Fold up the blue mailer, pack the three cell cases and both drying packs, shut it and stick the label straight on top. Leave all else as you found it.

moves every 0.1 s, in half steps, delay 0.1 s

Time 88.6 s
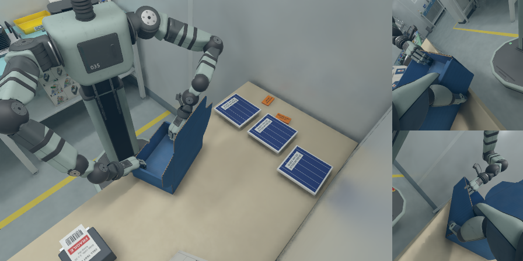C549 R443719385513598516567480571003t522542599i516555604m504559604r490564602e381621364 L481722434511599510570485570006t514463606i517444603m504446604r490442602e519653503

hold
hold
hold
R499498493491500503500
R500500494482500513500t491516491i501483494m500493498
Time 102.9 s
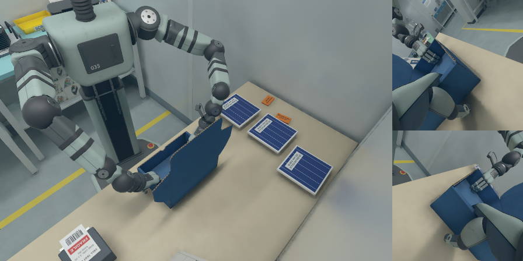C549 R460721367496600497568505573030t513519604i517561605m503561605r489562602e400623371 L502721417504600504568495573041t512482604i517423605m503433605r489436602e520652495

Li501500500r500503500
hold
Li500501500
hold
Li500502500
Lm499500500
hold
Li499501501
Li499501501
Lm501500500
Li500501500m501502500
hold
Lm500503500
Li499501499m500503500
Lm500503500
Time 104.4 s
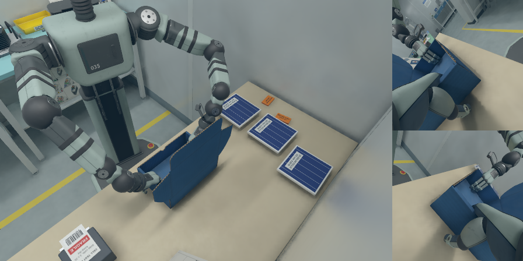C549 R460721367496600497568505573030t513518604i517561605m503561605r489562602e400623371 L502721417503600504568495573040t512482604i518425606m503434605r490439602e520652495

Lm500503500
Li500501500m500503500
Lm500503500
hold
hold
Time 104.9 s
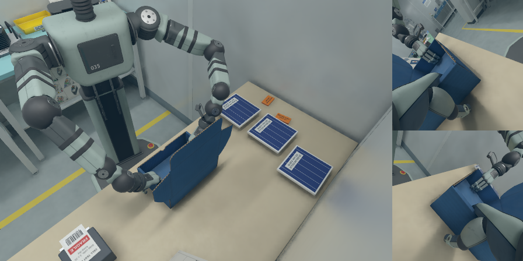C549 R460721367496600497568505573030t513518604i517561605m503561605r489562602e400623371 L502721417503600504568495573038t512482604i517426605m503438605r490439602e520652495

hold
Li501500501
hold
hold
hold
hold
hold
Li500499499
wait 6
R497492500t500498500i500502500m500501500r500501500 L499496499t500502500i500503500m500498500r500498500
R497452500501500499500t500496500i500503500m500503500r500503500 L499468496499500501500i500507500
R496410499504500496500t500498500i500501500m500501500r500501500 L499438490497500503500t500504500i500509500m500496500r500496500
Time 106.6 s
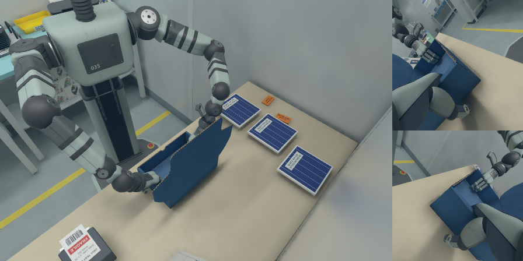C549 R460721367496600497568505573031t513518604i517561605m503561605r489562602e400623371 L502721417504600504568495573038t512483604i518426605m503439605r490438602e520652494

R494392497504500493500t500496500i500504500m500504500r500504500 L499422487496500504500
R494396500504500496500t500496500i500504500m500504500r500504500 L497420486t500503500i500502500m500497500r500497500
R496438501503500497500 L496424487497500503500t500503500i500499500m500497500r500497500
R497480500 L499430487496500504500
L500456492
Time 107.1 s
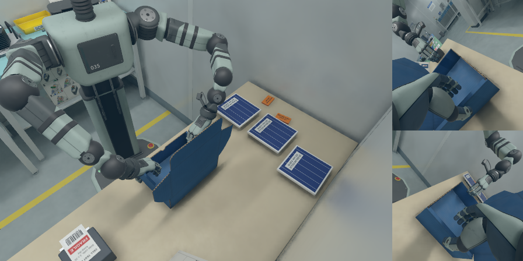C549 R459697367500600500569500573042t512512604i518567605m503567605r489567602e393606370 L502701413500600501568499573041t512487604i518433605m503434605r489433602e523644494

L499484499
hold
hold
hold
hold
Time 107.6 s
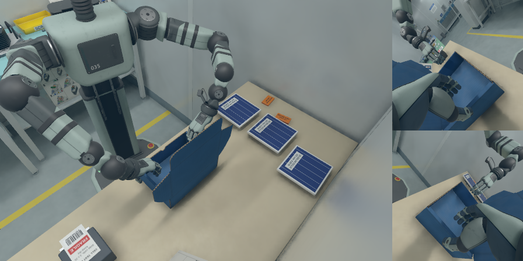C549 R460697367500600500569500573043t512512604i518567605m503567605r489567602e393606370 L502697413499600500568500573043t512488604i518433605m503433605r489432602e523642493

R496498501
R493498501
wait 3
Lt500502500i500498501m500499500
Lt500507501i501492502m500495501r500508498
Lt500515501i501487501m501488501r501525486
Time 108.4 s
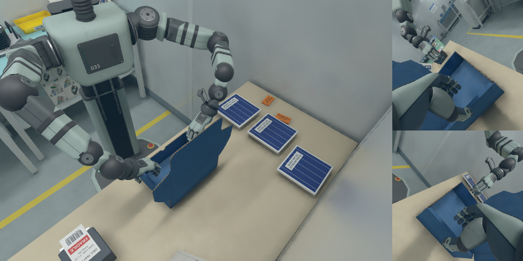C549 R459697367500600500569500573043t512512604i518567605m503567605r489567602e392606370 L502697413499600500568500573044t512489604i518432605m503433605r489432602e523642493

Lt501518499i502483499m502482500r502532469
Lt501515498m502483499r502523459
Li501492498r501509469
hold
hold
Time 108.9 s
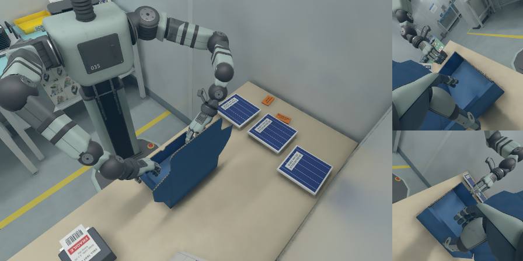C549 R459697367500600500569500573043t512512604i518567605m503567605r489567602e392606370 L502697413499600500568500573081t513509604i520413605m505413606r491467564e523642493

R473492504500506503500e475490494 L504494504507470501500
R448484507500512503500t500499500i500501500m500501500r500501501 L510490510514440503500
R438478508499514501500t500495500i500505500m500504500r500505501 L510488516514428503500
R438480508497514503500t500499500i500501500m500501500r501501500 L510488516514426503500
R441482505497514503500t500497500i500503500m500503500r501503500 L511490514516426504500
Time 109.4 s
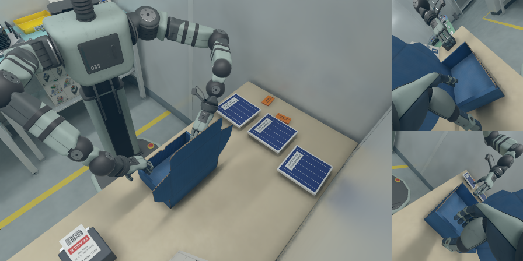C549 R451695368499600500573501568045t512511604i518568605m503569605r489569602e384600368 L504696415496600508538494592081t513511603i520411604m506410605r491467556e523641498

R443482505499512504500i500501500m500501500r500501500 L513490513517428506500
R441482505499512504500t500495500i500505500m500505500r500505500 L513490513515428507500e506472492
R441482505499514504500t500499500i500501500m500501500r500501500 L510488513514428506500e507452482
R441482508500514503500t500496500i500503500m500504500r500503500 L508486514514426506500e506450475
R441482508499512501500t500498500m500502500 L508488514514426506500e505446468
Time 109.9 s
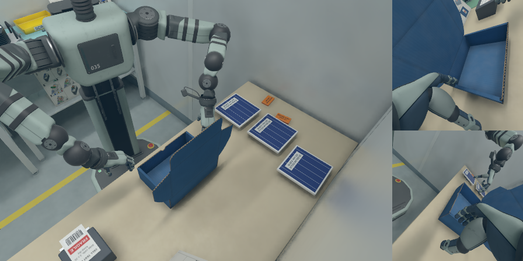C549 R435690369495600498581505558054t512506605i518573606m503573605r490573602e370592369 L507693418482597516473480594081t513511603i520411604m506410605r491467556e525634498

R439482507497512503500t500495500i500505500m501505500r500505500 L508490514515428507500e503444460
R442480507499514504500t500498500i500502500m501501500r500502500 L508488514515428507500
R442480507499514504500t500496500i500504500m500504500r500504500 L508488514515428507500
R441482508499512504500i500502500m500502500r500502500 L507490516514428509500e489428457
R441482508499512504500t500495500i500505500m500505500r500505500 L507488516514426509500e482404456
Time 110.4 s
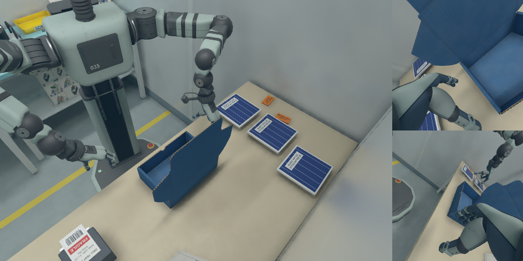C549 R419685371493600497588508547062t512502605i518577606m504577605r490577602e354585373 L510690422466593512422465552081t513511603i520411604m506410605r491467556e525623489

R441482508497514503500t500498500i500502500m500502500r500502500 L510486516514430506500e479422459
R441482508497514503500t500496500i500504500m500505500r500504500 L504492510510458504500e486464472
R442480507499514504500i500502500m500503500
R443480508499512504500t501495500i500505500m500505500r500505500 L500500503500498500500
R443482508499512504500t501498500i500502500m500502500r500502500
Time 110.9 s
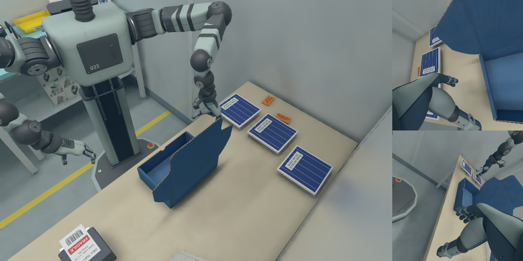C549 R403680372490599497593511535074t512496605i518583606m503583606r489583603e338581381 L511688425458591504410458508081t513511603i520411604m506410605r491467556e522607481

R443482508499512504500t500496499i500504499m500505500r500505500
R446484508499512504500t500494498i500506498m500507499r500507498e487464544
R463488505499508501500t500491496i500509496m500510497r500509496e518454533
Rt500489494i500510494m500510494r500509495e521474513
Rt499489494i500512493m500511493r500511494
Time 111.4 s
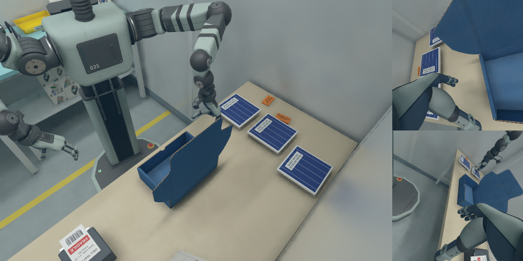C549 R390676374487599496596513526081t513488603i518591603m503592604r489592601e330575392 L511688425458591504410458508081t513511603i520411604m506410605r491467556e522607481

Rt499489493i500513491m500511492r500511493
Rt500489492i500513491m500511492r500511492
Rt501491492i500511490m500509493r500509493
Rr500506495 B505500508
B514501525
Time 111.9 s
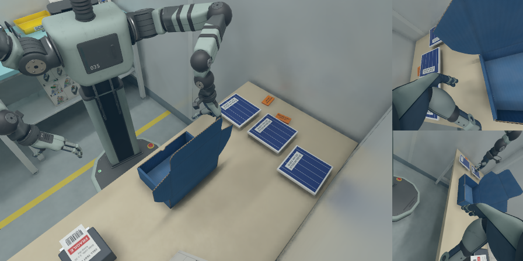C549 R390676374487599497596514526081t512472593i518604596m503607594r489607591e331574393 L512688425458591504410458508081t513511603i520411604m506410605r491467556e522607481

B524502542
B531502552
B533502555
B527502547
B518501531
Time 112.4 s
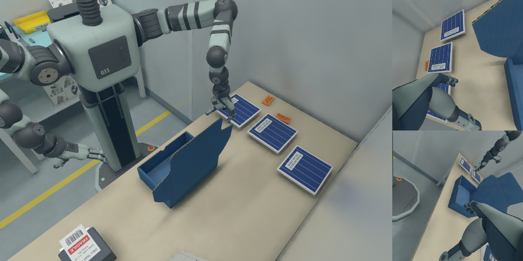C549 R415676364487599495591514540081t513469589i518610589m503611591r489611588e354574374 L527689432458591497409458494081t513511603i520411604m506410605r491467556e528607490

hold
hold
hold
hold
hold
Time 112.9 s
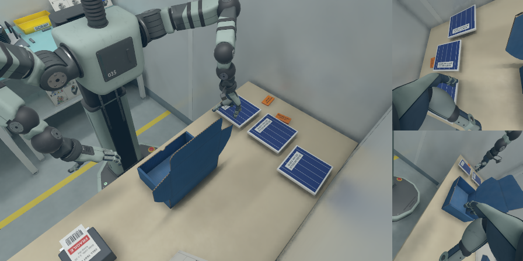C549 R423676363488599494588513545081t513469589i518610589m503611591r489611588e362574369 L531688437459591495410458490081t513511603i520411604m506410605r491467556e530607495

hold
hold
hold
hold
hold
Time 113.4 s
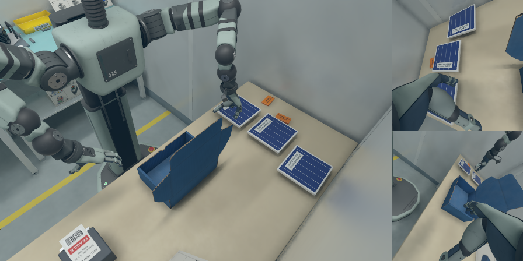C549 R424676362488599494588514545081t513469589i518610589m503611591r489611588e362574368 L532689436458591495410458489081t513511603i520411604m506410605r491467556e530607494

L500504523494474503500t500497501i500503501m500503500e497490520
L498510544489446506500t500495502i500502501m500502500e495482544
L497512554484436507500i500504501m500505500e491478551
L498510555484436507500t500491502i500503501m500502501r500499499e490484555
L498510555484436507500t499500500i501500500m500501500e491502559
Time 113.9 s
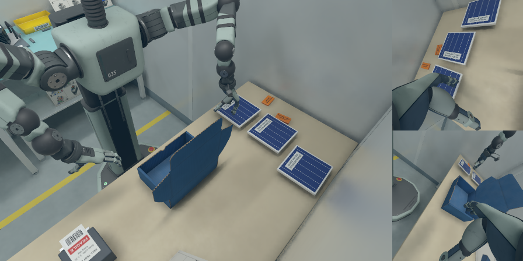C549 R424676362488599494588514545081t513469589i518610589m503611591r489611588e362574368 L532690442460589479416455469081t513508604i520413605m506412605r491467556e529604502

L497510554487436507500t499498500i500501500m500503500e494522565
L500512554487436507500t500498499i500501499e492532569
L502512554486438506500i500503500m500505500r500500501
L500510554486438506500t500497500i500504499m500505500
L500510554486436506500t500496500i500504498m500505500
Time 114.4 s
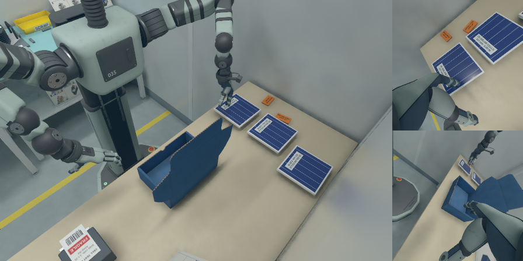C549 R424676362488599494588514545081t513469589i518610589m503611591r489611588e362574368 L533693457480581445454443432069t513501605i520421607m505418605r491466555e526609521

L501510555486436506500t500495500i500498499m500505500
L501512555486436506500i500488499m500505500
L501512555486436506500t500496500m500505500
L501510555487438504500t500496500i500494499m500505500
L500510557487438504500t500496500m500505500
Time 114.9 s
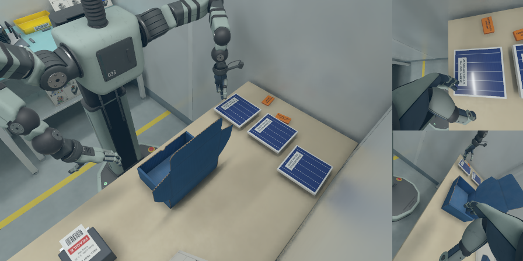C549 R424676362488599494588514545081t513469589i518610589m503611591r489611588e362574368 L534695470511573433497432426063t513496605i520416606m505425605r491466556e517622540

L500510557484438504500t500496500m500505500
L501512558484436504500t500496500m500505500e442542549
L501510555487440504500e450518538
L500506534493464501500t499497500e472504520
L500500511t500497500i500503501m500502500r500500499
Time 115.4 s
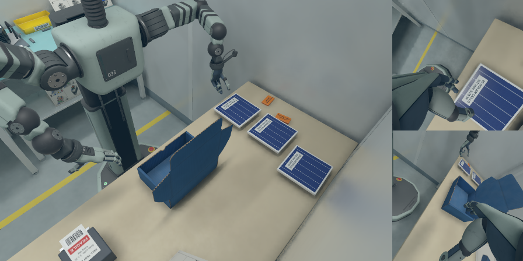C549 R424676362488599494588514545081t513469589i518610589m503611591r489611588e362574368 L536699486550565443542424451055t513490605i520413605m505433605r491466556e502634554

Lt501485498i500509502m500508498r500500498
Lt500499500i500502500m500501500r500501500
L497500500500500500500i500503499m500498500r500500501
Li500504499r500500501
L499498501i500508500
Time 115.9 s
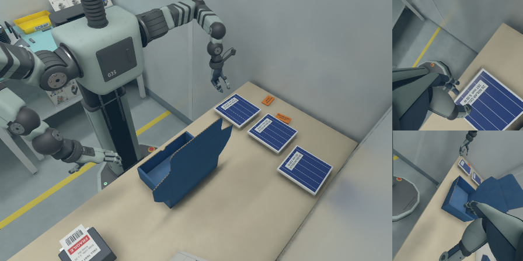C549 R424676362488599494588514545081t513469589i518610589m503611591r489611588e363574368 L536699488553564445545423454045t513485605i520418606m505436605r491466555e500635555

Li500509500
Li500510500
Lt500493499i500501500m500503499
L497506500t501480496i500505500m500509498r500500498
L499528501t500501500i500502500m500499501r501500500
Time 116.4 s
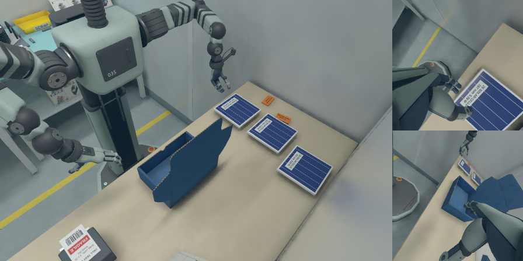C549 R424676362488599494588514545081t513469589i518610589m503611591r489611588e363574368 L536699488553564445545423454041t513486605i520430606m505435605r491466556e500635555

L499550504500500497500i500504500m500496501
L499562504499500496500i500503500m500496501r500500501
L499560501497502497500i500502500m500498500
L509554492497502497500
L517544480497500497500
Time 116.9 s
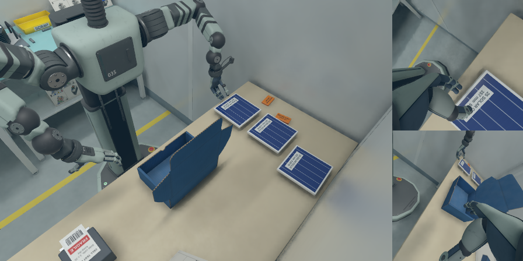C549 R424676362488599494588514545081t513469589i518610589m503611591r489611588e363574368 L537710488554563444543422455039t513486604i519434606m505435605r492466556e500635555

L530524468497500497500
L534506464497502497500t500498500i500502500m500502500
L520498478t500496499
L504494493497500497500t501490499i500505499m500502500r500500498
L497492503494500497500t501484497i500508498m500506498
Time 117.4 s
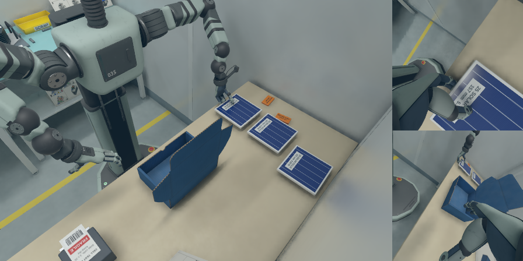C549 R424676362488599494588514545081t513469589i518610589m503611591r489611588e363574368 L543718481555560442541420456037t513486605i519435606m505437605r492466556e511630547

L494492506494500497500i500507499r500500497
L494490506496500496500t501484496i499509499m500509498
L496490501496500496500t500492498i499506499m500505499r500500498
L496490501496500496500t501493498i500506499m500505499r500500498
L496488504496500496500t501491497i500506499m499505499r500500498
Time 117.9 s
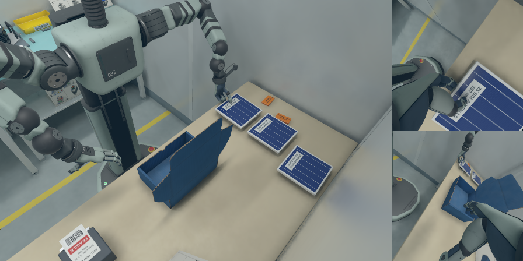C549 R424676362488599494588514545081t513469589i518610589m503611591r489611588e362574368 L543716482557556440539417459010t514468602i519445604m505445603r492466552e506633551

L496488504496500496500t501488495i499508498m499508498r500500498
L496488501496500496500t501487495i499508498r500500498e487502510
L496488501496500496500i499509498m500508498r500499498
L497488503496500496500t501487495r500499498
L499486501t501485494m500508498
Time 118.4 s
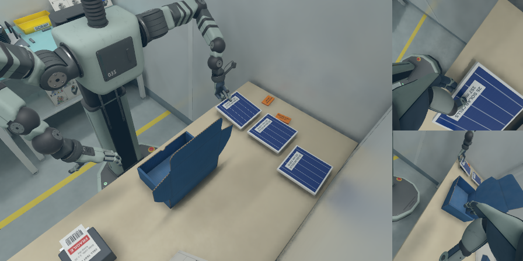C549 R424676362488599494588514545081t513469589i518610589m503611591r489611588e363574368 L542713482559552438535414463007t514467602i519448604m505447603r492466549e501635555

L499484499i499509497r500499499
L500484497t502484493m500508497
L501486499t502483493r500499499
hold
L499492499501500501500
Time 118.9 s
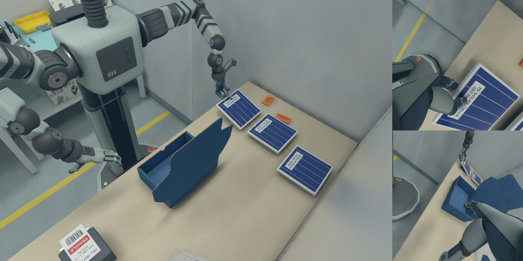C549 R424676362488599494588514545081t513469589i518610589m503611591r489611588e363574368 L543709481559550437534414463006t514467603i519449604m505448604r492464547e500635555

L503476492510500510500
L509458486518500519500
L513450485524500521500
L511450486524500521500
L506450492525504520500
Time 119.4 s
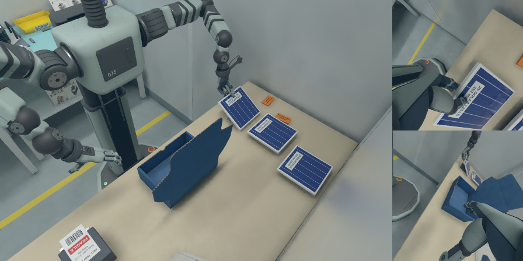C549 R424676362488599494588514545081t513469589i518610589m503611591r489611588e363574368 L545703480552564444544423454006t514467603i519449604m505449604r492464547e511628547

L500450497524510519500
L496452499522512517500
L493454499522514517500e527434439
L496452499524516519500t500482492e522418437
L500450503522516517500e512416435
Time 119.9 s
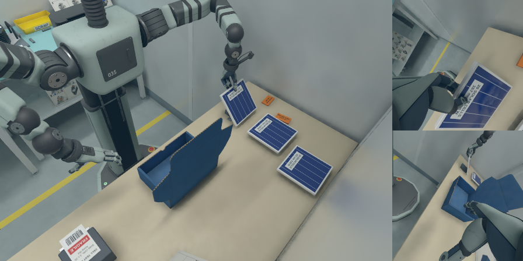C549 R424676362488599494588514545081t513469589i518610589m503611591r489611588e362574368 L545692479537582456551442436006t515467603i519448604m505449604r492464547e522614532

L496452504522514517500e506424432
L492450497521518513500e501424429
L473444473513530502500e486420438
L454438447503544494500e472414449
L435450434496550496500e465420453
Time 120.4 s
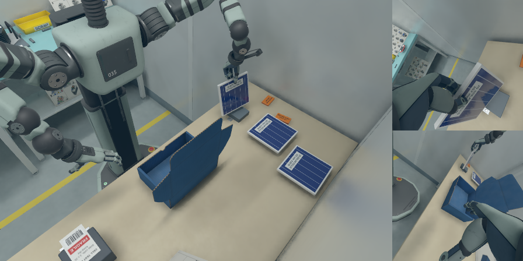C549 R424676362488599494588514545081t513469589i518610589m503611591r489611588e362574368 L543678477518594470542465417006t514468603i519449604m505450603r492464547e522593515

L427466429490550501500e468438456
L426474427489550503500t501481490i499508498m499506498
L428476424487550504500
L428478424487550504500
L427478426489550506500
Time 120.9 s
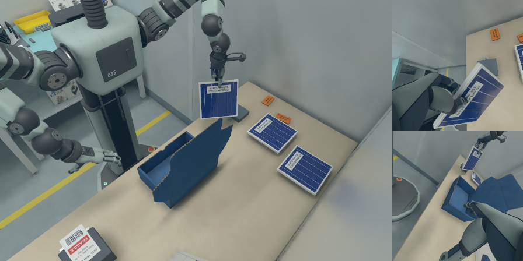C549 R423676362488599494588514545081t513469589i518610589m503611591r489611588e362574368 L524669457501591459500459409006t514467603i519449605m505449604r492464547e515577504

L424476426489550506500
L424476426487550504500
L424478429487550504500
L426480427487548507500e486490452
L426486427487548507500e488496448
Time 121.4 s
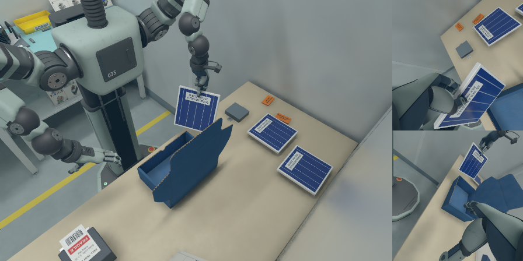C549 R423676362488599494588514545081t513469589i518610589m503611591r489611588e362574368 L503664437476586456462450423006t514467603i519448605m505449604r492464547e509571491

L433492434487544504500e486498449
L459494461491528503500
L487494490
hold
hold
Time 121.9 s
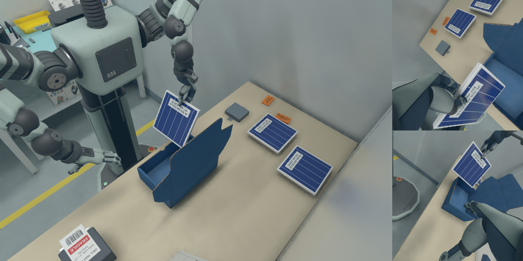C549 R423676361488599494588513545081t513469589i518610589m503611591r489611588e362574368 L489662423460582460442443441006t514467603i519448605m505449604r492464547e506570481

hold
L500498503
L500498503
hold
L501498504
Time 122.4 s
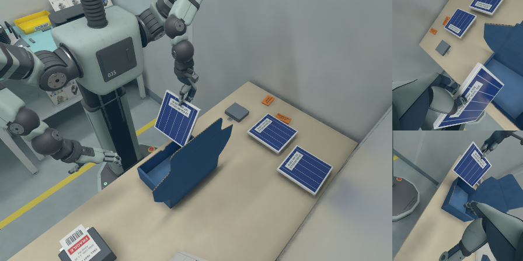C549 R423676362488599494588514545081t513469589i518610589m503611591r489611588e362574368 L490662423460582459443443441006t514467603i519448605m505449604r492464547e507570482

hold
hold
L497498497
L493498467
L489496435499502501500
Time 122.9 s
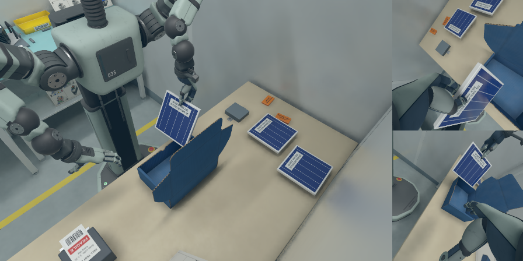C549 R424676362488599494588514545081t513469589i518610589m503611591r489611588e362574368 L490662423460582459443443441006t514467603i519448605m505449604r492464547e507570481

L484496418499504501500
L485500416500504500500
L488506419499504499500
L492512421497504500500
L498520424
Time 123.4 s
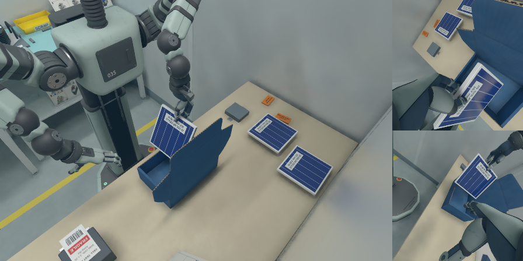C549 R423676361488599494588514545081t513469589i518610589m503611591r489611588e362574368 L486663401459582461441443443006t514467603i519448605m505449604r492464547e500572463

L503528432497502500500
L500538455
L497544480
L494548494
L494550497
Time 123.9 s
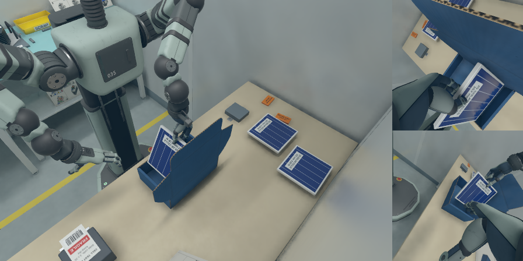C549 R423676361488599494588514545081t513469589i518610589m503611591r489611588e362574368 L486673386458582461440443444006t514467603i519448605m505449604r492464547e496581448

L494550494t500481491
L493550493500500500500
L494548494
L497546497
L508538511
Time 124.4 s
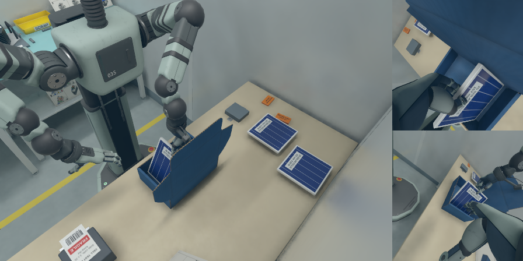C549 R423676362488599494588514545081t513469589i518610589m503611591r489611588e362574368 L484687383458582461440443444006t513467603i519448605m505449604r492464547e496590441

L521526524497500500500
L529522533
L527524533
L524528530
L522530526
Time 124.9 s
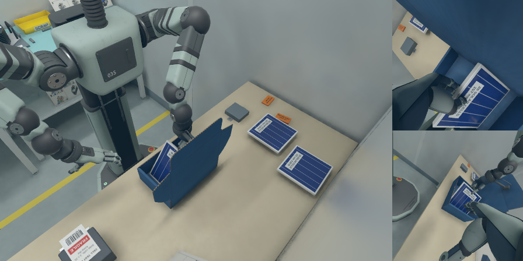C549 R424676362488599494588514545081t513469589i518610589m503611591r489611588e362574368 L489696388458582460440442445006t513467603i519448605m505448604r492464547e501594442

L517528520501498499500
L508526514503496497500t500487494i499508497m500507497
L506526511503494497500t500496499i500503499m500503499
L503526511503494497500t500502501i500501500m500501500
L503524511503494497500i500501500m500501500
